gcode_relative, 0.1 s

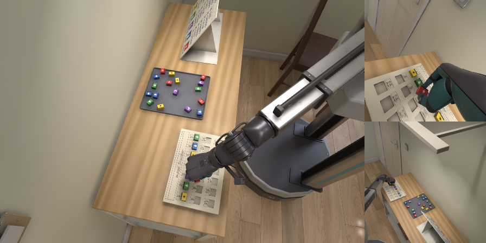R 504 558 72, 0 -2 -100, 86 52 -1, 0, tips 15 33 121, 16 63 122, 7 33 70, -8 28 64, -17 31 57. Base. Camera 496 779 855, 14 -47 -87, -95 -31 1

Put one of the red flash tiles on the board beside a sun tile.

G91 G1 X-5.3 Y11.5 Z-3.4 A0.4 B0.2 C-3.9 S0.0
